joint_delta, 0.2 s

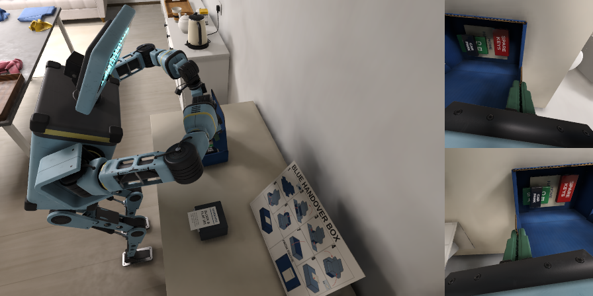R joints 135 22 -102 95 90 -77 64, 560 -62 192, 26 2 -96, -16 99 -2, 2. L joints 120 39 -82 104 79 -90 56, 558 172 193, 28 -3 -96, 14 99 1, 2. Torso joints 386. Base. Camera 336 -804 997, 21 63 -75, 96 -29 3

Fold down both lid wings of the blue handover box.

R512497469592399522723498 L485514484600400511693498 B500500500
